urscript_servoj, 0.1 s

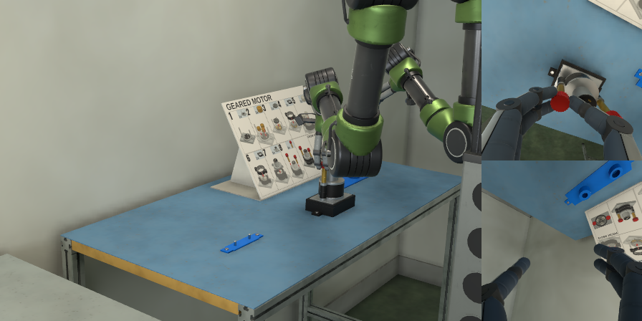R joints 25 -11 134 -51 -85 -76, 411 -499 262, 56 -47 -68, 60 80 -7, 89, tips 0 -54 145, 12 53 147, -12 53 147. L joints -45 12 99 17 -76 155, 424 -160 139, -1 1 -100, 33 -95 -1, 14, tips 0 16 143, 12 -15 145, -12 -16 145. Torso joints 740. Base. Camera -541 1368 646, 61 -74 -27, -77 -64 1
servoj([0.4369, -0.1983, 2.3407, -0.8936, -1.4806, -1.3183]) # right
rq_move(74) # right
set_thumb([0.000, -0.054, 0.145]) # right
set_index([0.012, 0.053, 0.147]) # right
set_middle([-0.012, 0.053, 0.147]) # right
servoj([-0.7770, 0.2142, 1.7320, 0.2976, -1.3207, 2.7010]) # left
rq_move(226) # left
set_thumb([0.000, 0.016, 0.143]) # left
set_index([0.012, -0.015, 0.145]) # left
set_middle([-0.012, -0.016, 0.145]) # left
set_torso([0.740])
set_base([0.000, 0.000, 0.0000])

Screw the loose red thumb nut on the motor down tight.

servoj([0.4370, -0.1992, 2.3416, -0.8936, -1.4803, -1.3180]) # right
rq_move(73) # right
set_middle([-0.012, 0.054, 0.147]) # right
servoj([-0.7167, 0.2805, 1.6423, 0.6011, -1.5494, 2.1764]) # left
rq_move(255) # left
set_thumb([0.000, 0.000, 0.136]) # left
set_index([0.012, -0.001, 0.139]) # left
set_middle([-0.012, 0.000, 0.140]) # left
set_base([0.000, 0.000, -0.0003])
